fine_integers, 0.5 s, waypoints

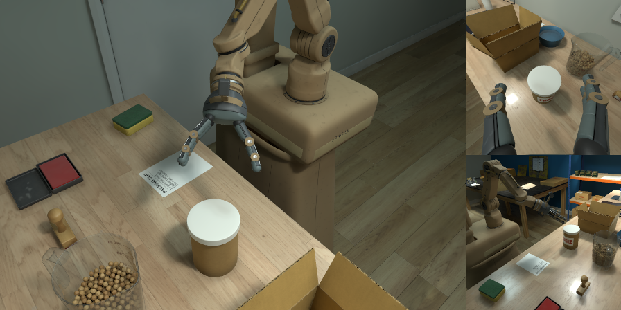R 224 -416 198, 60 -60 -52, -67 -74 8, 106, tips 0 -63 122, 10 63 123, -10 63 123. Camera 598 -696 627, -58 47 -66, 63 77 0
22376,-41626,19768,22814,-8304,12338,10590,0,-6344,12242,967,6299,12323,-967,6301,12299

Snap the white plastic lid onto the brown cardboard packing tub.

done
